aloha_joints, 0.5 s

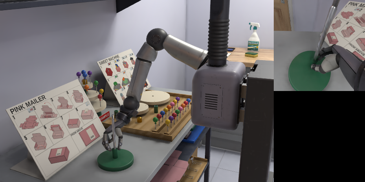R joints 122 -5 15 107 105 -32 -117, 430 84 57, -32 41 -85, 79 61 0, 23, tips 13 19 104, 20 54 105, 5 55 104, -9 36 47. Torso joints 832. Base. Camera -163 1025 676, 43 -84 -32, -90 -44 -3
[2.137, -0.091, 0.264, 1.863, 1.838, -0.551, -2.047, 0.28, 0.013, 0.019, 0.104, 0.020, 0.054, 0.105, 0.005, 0.055, 0.104, -0.009, 0.036, 0.047, 0.832, 0.000, 0.000, 0.000]

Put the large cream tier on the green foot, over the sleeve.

[2.348, -0.046, 0.220, 1.903, 1.542, -0.588, -1.709, 0.68, 0.013, 0.006, 0.105, 0.020, 0.073, 0.105, 0.005, 0.072, 0.105, -0.008, 0.034, 0.055, 0.830, 0.000, 0.000, 0.000]
